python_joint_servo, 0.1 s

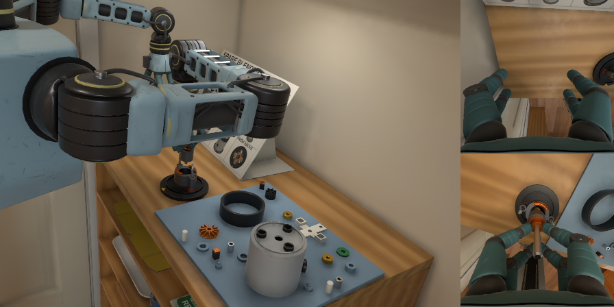R joints 86 18 -87 93 -94 92 -20, 451 -11 136, -1 0 -100, 8 -100 0, 12, tips 18 -14 130, 19 14 130, -19 5 130, -19 -5 131. L joints 105 34 -112 68 -73 82 -77, 584 234 160, 0 0 -100, -31 -95 1, 91, tips 18 53 131, 19 -54 131, -19 -53 131, -19 53 131. Torso joints 758. Base. Camera -208 -672 577, 71 55 -44, 65 -75 10
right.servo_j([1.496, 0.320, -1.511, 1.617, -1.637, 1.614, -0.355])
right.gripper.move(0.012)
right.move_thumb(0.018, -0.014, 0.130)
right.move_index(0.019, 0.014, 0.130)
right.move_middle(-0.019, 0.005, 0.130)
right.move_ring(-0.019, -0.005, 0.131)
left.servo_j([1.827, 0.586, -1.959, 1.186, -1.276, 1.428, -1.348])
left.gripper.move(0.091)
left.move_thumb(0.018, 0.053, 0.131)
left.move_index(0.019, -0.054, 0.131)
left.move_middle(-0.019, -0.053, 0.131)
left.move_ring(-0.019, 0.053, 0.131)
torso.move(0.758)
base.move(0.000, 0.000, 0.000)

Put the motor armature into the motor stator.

right.servo_j([1.487, 0.320, -1.525, 1.625, -1.652, 1.604, -0.347])
right.gripper.move(0.000)
right.move_thumb(0.018, -0.001, 0.123)
right.move_index(0.019, -0.009, 0.118)
right.move_middle(-0.019, -0.018, 0.116)
right.move_ring(-0.019, 0.020, 0.116)
left.servo_j([1.828, 0.587, -1.959, 1.187, -1.276, 1.428, -1.347])
left.move_middle(-0.019, -0.053, 0.132)
left.move_ring(-0.019, 0.053, 0.132)
